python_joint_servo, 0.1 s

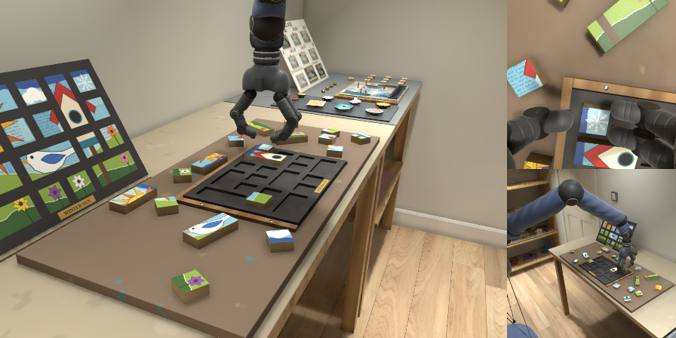R joints -10 120 -31 92 -48 28 -59, 478 -908 859, -1 1 -100, -91 41 1, 38, tips 0 -31 159, 15 30 160, -15 30 160. Torso joints 592. Base. Camera 594 104 1190, -8 -92 -38, -100 8 3
arm.servo_j([-0.166, 2.089, -0.541, 1.605, -0.835, 0.491, -1.035])
arm.gripper.move(0.038)
arm.move_thumb(0.000, -0.031, 0.159)
arm.move_index(0.015, 0.030, 0.160)
arm.move_middle(-0.015, 0.030, 0.160)
torso.move(0.592)
base.move(0.000, 0.000, 0.000)

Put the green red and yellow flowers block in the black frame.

arm.servo_j([-0.257, 2.106, -0.563, 1.488, -0.749, 0.579, -1.349])
arm.gripper.move(0.039)
